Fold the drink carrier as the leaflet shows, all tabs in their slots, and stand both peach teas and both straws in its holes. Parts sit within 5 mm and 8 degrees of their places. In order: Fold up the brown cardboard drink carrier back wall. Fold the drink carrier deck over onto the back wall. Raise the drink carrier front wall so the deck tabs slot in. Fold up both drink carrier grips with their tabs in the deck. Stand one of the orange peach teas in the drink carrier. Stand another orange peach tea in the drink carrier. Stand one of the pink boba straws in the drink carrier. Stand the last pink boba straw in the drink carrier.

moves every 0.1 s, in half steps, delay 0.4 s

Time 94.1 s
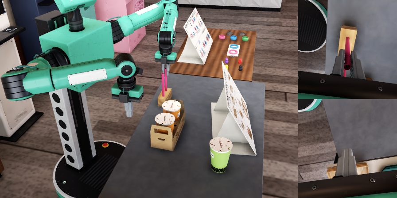C533 R471683504500600500595500468000e379635490 L513717648500600500595500468011e522649740

hold
L498500501
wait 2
L498472501
L498442501
L498414501
L499398498e491464504
L501392493e493456492
L503394486501500502500e498454479
L507402465502500504500e508450456
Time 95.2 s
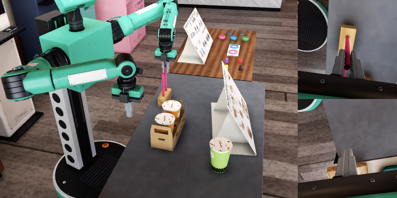C533 R472683504500600500595500468000e379635490 L513712648500600500595500468011e522647740

L513416443502500506500e518448432
L519446419504500509500e527454411
L522470405504500509500e530462397
L523488398504500509500e528472389
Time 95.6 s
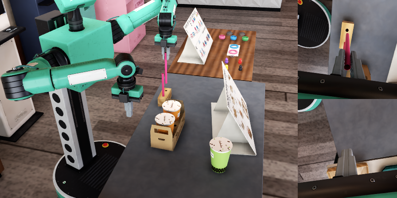C533 R471683504500600500595500468000e379635490 L513690646500600500595500468011e520639740

L523500398502500510500e525484391
L523506398502500510500e522494390
L526508399502500510500e519500387
L525508397502500510500e513504384
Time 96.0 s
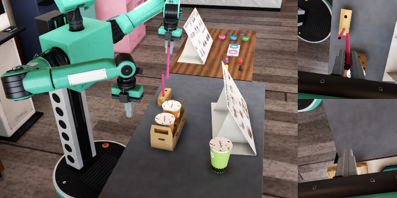C533 R471683504500600500595500468000e379635490 L518677627493600503594508468011e526627716

L525508397504500509500e509510384
L526508399504500509500e502516383
L525508397502498510500e496520383
L526508399502498510500e489524382
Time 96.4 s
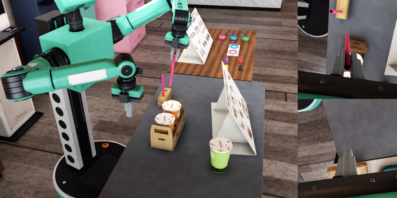C533 R471683504500600500595500468000e379635490 L522677608485599505594515468011e529626699

L526506399502500510500e481528374
L526506399501500508500e473534369
L527512401503500507500e459540363
L520538421503500507500e461550384
